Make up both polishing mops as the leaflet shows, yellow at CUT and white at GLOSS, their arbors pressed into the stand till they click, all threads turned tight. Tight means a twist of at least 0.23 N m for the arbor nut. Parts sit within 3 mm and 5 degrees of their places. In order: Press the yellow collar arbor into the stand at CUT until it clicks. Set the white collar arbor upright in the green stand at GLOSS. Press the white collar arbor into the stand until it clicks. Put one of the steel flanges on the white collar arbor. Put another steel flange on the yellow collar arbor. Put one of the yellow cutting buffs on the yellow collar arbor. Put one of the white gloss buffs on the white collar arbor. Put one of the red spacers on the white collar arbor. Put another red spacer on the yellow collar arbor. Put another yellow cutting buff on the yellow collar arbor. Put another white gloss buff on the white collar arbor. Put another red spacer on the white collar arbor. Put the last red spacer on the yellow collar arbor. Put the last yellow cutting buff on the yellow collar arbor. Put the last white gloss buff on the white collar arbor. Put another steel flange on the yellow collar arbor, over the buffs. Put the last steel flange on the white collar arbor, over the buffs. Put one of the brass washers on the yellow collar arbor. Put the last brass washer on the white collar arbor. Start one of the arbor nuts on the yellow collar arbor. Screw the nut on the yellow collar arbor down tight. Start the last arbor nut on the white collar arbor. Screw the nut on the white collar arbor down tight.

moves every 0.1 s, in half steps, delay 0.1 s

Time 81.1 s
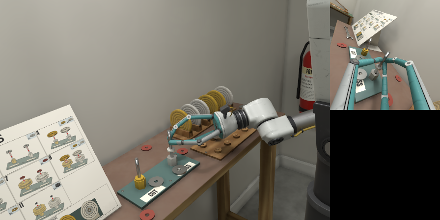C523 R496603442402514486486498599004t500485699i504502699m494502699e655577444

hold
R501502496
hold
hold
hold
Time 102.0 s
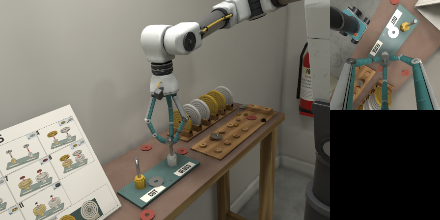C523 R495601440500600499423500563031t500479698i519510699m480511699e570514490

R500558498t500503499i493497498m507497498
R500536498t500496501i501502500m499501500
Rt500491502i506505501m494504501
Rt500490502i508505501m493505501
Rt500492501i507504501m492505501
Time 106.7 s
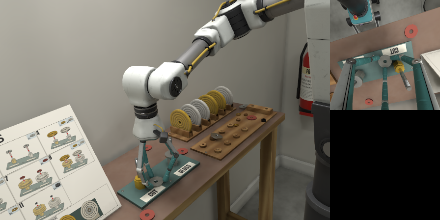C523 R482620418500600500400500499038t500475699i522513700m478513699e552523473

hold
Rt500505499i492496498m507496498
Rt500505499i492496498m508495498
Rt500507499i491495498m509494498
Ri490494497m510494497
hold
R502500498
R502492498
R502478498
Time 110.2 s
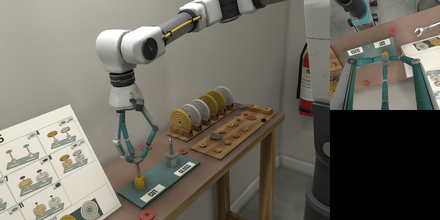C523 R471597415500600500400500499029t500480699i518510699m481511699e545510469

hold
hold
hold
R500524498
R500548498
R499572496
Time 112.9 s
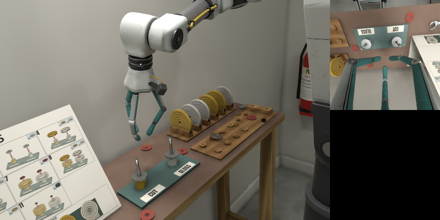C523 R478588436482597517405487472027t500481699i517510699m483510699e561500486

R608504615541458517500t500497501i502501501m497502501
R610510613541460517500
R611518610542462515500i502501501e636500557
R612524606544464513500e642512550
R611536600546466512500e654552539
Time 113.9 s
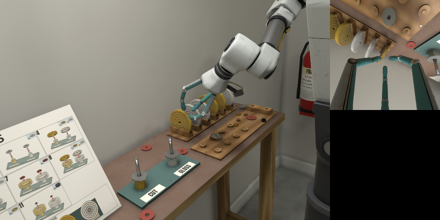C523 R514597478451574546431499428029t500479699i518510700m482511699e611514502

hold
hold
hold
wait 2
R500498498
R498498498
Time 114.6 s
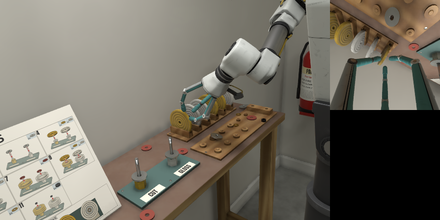C523 R513598478451573547431500427029t500479699i518510700m482511699e612515502

hold
hold
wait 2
R493508504
R486520511t500503500i498498500m502499500
R481526517t500503499i496497499m504498499
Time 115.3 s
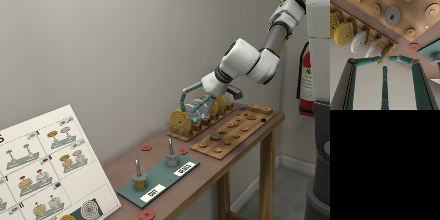C523 R513599479451573547431500427029t500479699i518510700m482511699e612515502

R481526517t500508498i489494497m510494497
R484520512t500504500i497498500m503498500
R489516507i498499501m502499501
R493510504t500498501i502501501m498501501
R494506501t500505498i492495497m507496497
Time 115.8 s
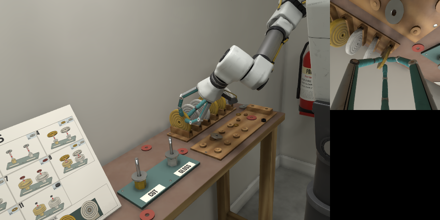C523 R510604482451573547431500427016t500485699i512507699m488507699e610517501

R496502501t500514495i483490493m517490493
Rt500518494i479488491m521488492
Ri483488492m515489494
Rt500517494
Ri486487493m512488494
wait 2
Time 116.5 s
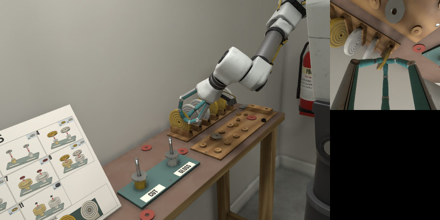C523 R509604482451573547431500427005t500487698i505505697m495505697e610518501

R500492498
R499482496t500516494i487486493m512488494
R499468496
R499454496i488485493m511487494
R499436494504492501500e519460510
R498424490508478500500e533454511
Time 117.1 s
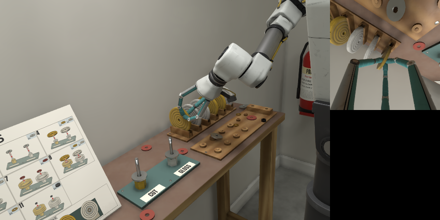C523 R509600482451573547431500427005t500487698i505504697m495505697e610516502

R493426471519446502500e567470507
R489438451531416503500e597488503
R482454430543394509500i489485493m510487494e606502497
R475468415550384513500e601514492
R467480401558384520500e579526488
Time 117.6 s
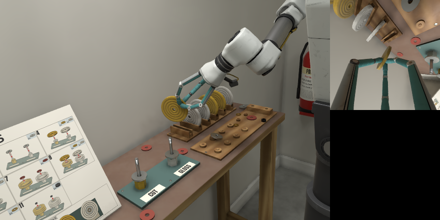C523 R506587476434567535462511408005t500487698i505504697m495504697e622511503

R463490391561388525500e553532488
R459498382566398530500m509487495e520546487
R457506374570410536500e493562485
R453514365575430541500e457584481
R449520358578448546500i490485494m508487495e424600474
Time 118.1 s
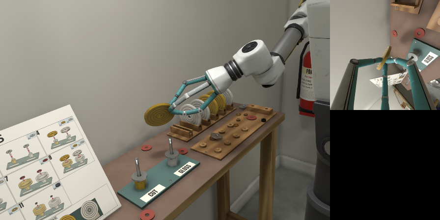C523 R497584453411546501525550417005t500486698i505503697m495504697e629518501

R449524358578470546500
R450524362578488546500
R456526370575506542500
R461532382574518537500
R468546396571528531500i491485494m507487495e393640383
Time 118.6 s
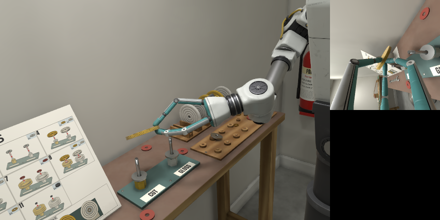C523 R486588425401517500516593466005t500486698i505503697m494503697e604546489

R472556414565532524500e408626375
R483554442547526516500e439590401
R493542467526516508500
R499526488i492484494
hold
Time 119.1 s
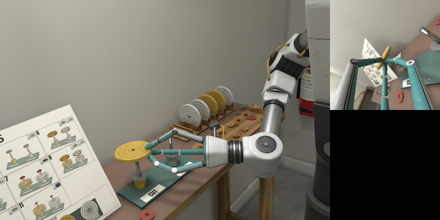C523 R482596413402500519500600499005t500486698i505503697m494503697e592563472

Rm506487496
hold
hold
R500504502
R503510505
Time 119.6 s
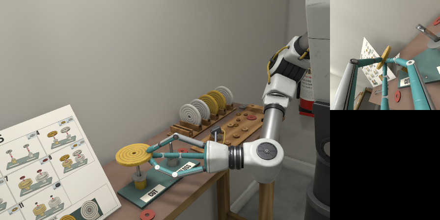C523 R482597413402500520500600500005t500485698i506503697m494503697e592564471

R503512505
R502512502
R502510498t500519493i492486494m505487495
R502510498
R501510496
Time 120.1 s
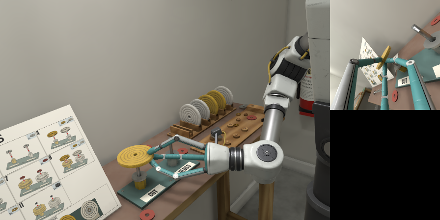C523 R482600414402500520500600500005t500485698i505503697m494503697e593564471

R500510498t500518494i484491492m516492493
R499508496
hold
hold
hold
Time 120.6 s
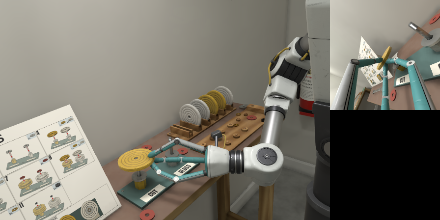C523 R482602414402500520500600500005t500487698i505505697m495505697e593565470

hold
R500516498
R500534498e509514486
R500550498e519526477
R499554496t500512496i488492494m511492495e519526475
R500542498t500504499i496497499m504497499
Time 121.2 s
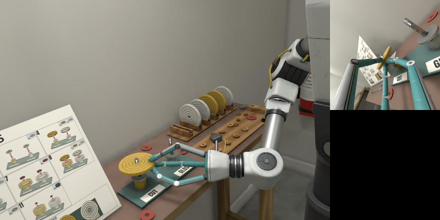C523 R482607414402500520500600500005t500487698i505505697m495505697e595568467

R499528496t500499500i501500500m499500500
Rt500499500i501500500m499501500
R500504498t500499500i501501500m499501500
Rt500498500i502501500m498501500
Ri502501500m497501500
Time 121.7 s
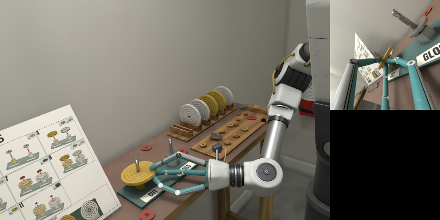C523 R482612414402500520500600500009t500484699i506506698m494506697e595570465

hold
Ri505502501m495502501
Ri506502501m495502501
R501498496i506502501m495502501
R513498495t500499501
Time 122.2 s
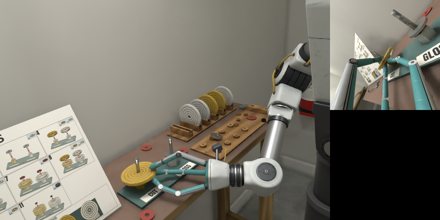C523 R482612414402500520500600500019t500483699i512508699m488509698e595569465

R531498491t500497501i504501501m496501501
R558494495489502496500
R579488505474506494500i503501500m497501501
R589478533451514491500e587486540
R590466562431522487500e602470553
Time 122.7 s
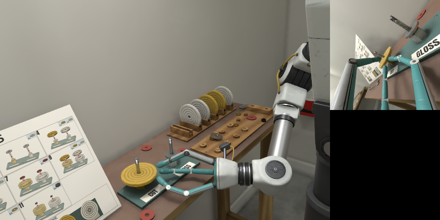C523 R491611414402504521502600492027t500480700i517510699m483510699e604569468

R582456590419530486500e612456561
R575448606413534487500e618444561
R569448616413540489500e617438556
R562448619416544490500e612434551
R556450623418550492500e604434542
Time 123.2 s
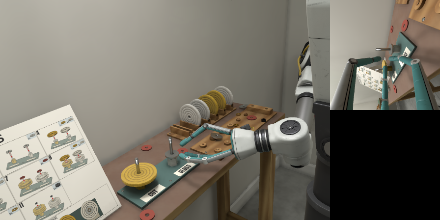C523 R508604434410528532503580440028t500480700i518510699m483510700e626559480

R553450625420554491500e596432536
R550452628423558495500e587432532
R546454629425562496500e575430530
R542458630430566497500
R536464633432572497500
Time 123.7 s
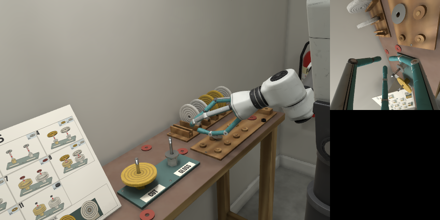C523 R519597460426553541476537410028t500480700i518510699m483510700e642546486

R524476634434578499500
R513492630438580500500
R498508601455562500500
R490518564473538498500
R488516529
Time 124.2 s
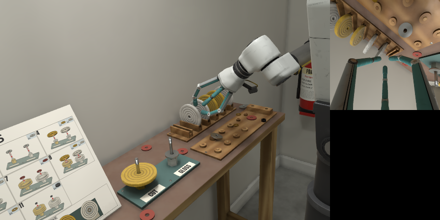C523 R524596486448572546435502424028t500480700i518510699m483510700e643540490

hold
R497502503500502500500
hold
hold
hold
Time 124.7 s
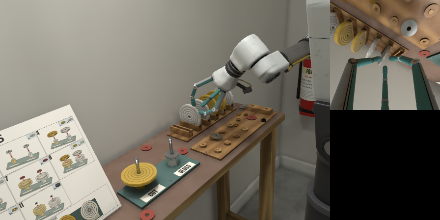C523 R523598489450573546431500427028t500480700i518510699m483510700e642540490

R493510504
R484520510t500502500i498499500m502499500
R479526515t500504499i497498499m504497499
R479524515t500509497i490494497m511494496
R484520512t500504500i497499501m503498500e495498503
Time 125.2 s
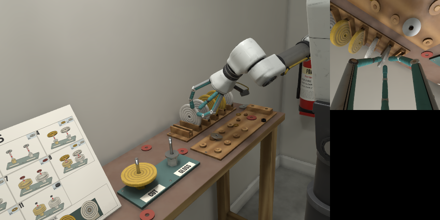C523 R521601491451573546431500427022t500483699i515509699m485509699e640541490

R490514508t500502501i499499501m502499501
R493510504t500499501i501500501m500499501
R495506503t500506497i491494496m509494496
Rt500513494i483490492m517489492
Rt500515494i482489492m518489492
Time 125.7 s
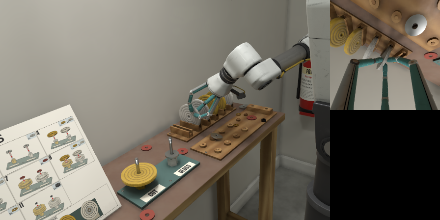C523 R519604493450573546431500427010t500487698i509506698m491506698e639542490

Rt500516495i486490494m515489493
R499498496i489489495m513488494
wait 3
R500492498i489488494m512487493
R500484498
R500470498
R499456496t500516494i490488494m511486493
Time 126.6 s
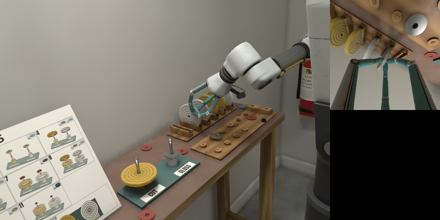C523 R519602493450573546431500427006t500487698i506505697m495505697e639541490

R499438496502498500500
R498422490508490500500
R493422461529468500500t500515495i491488495
R490430426553444498500
R482450395573428496500t500516494m510486494e503508495
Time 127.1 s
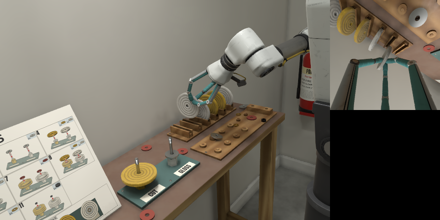C523 R518591490446570547438505422006t500487698i506504697m495504697e639538492

R479468378583424496500e492522490
R474488368589428496500e474538485
R473500363596432497500i492488495m509486494e461548480
R474512358602438497500i486491494m515490493e443558476
R474520356608442498500e428560471
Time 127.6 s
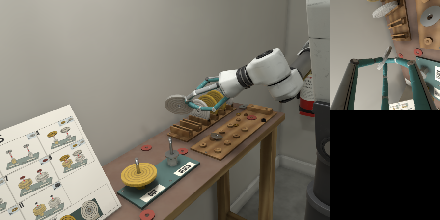C523 R511585464422540549484562423005t500487698i506504697m494504697e632546489

R472532357612450497500
R472540365615458499500
R475556383607468500500
R481566408593476502500t500515495i486489493
R489562441562484502500e473542461
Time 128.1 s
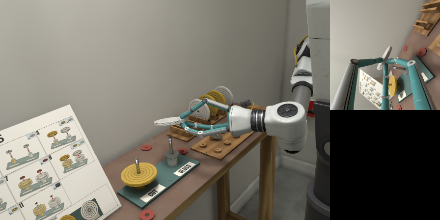C523 R506590441410509543499597478005t500487698i505505697m495505697e618557482

R495548470e500528471
R499528488e513516485
hold
hold
hold
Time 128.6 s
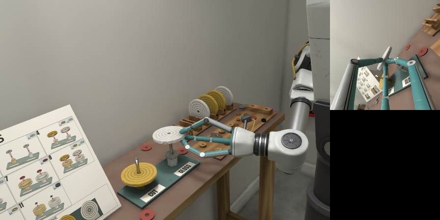C523 R505597435408500540499600498005t500487698i505505697m495505697e615563476

hold
R500502502503500503500m514488493
R501508504506500507500
R501510504506500507500
R500510500505500505500
R500508498
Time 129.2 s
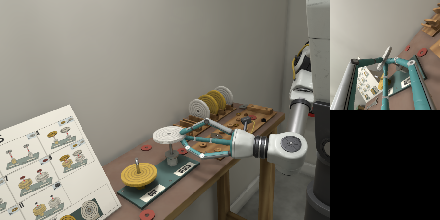C523 R505599436408497539496600500005t500487698i505505697m495505697e614564476

R500510498
R500510498
R500510498i487488493m514487493
hold
hold
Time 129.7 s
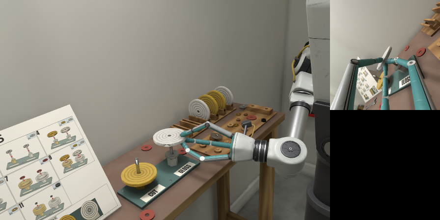C523 R505601436408496539496600501005t500487698i505505697m495505697e614565475

hold
hold
R500518498
R500536498
R499552496
R499554496t500511497i490491495m510491495
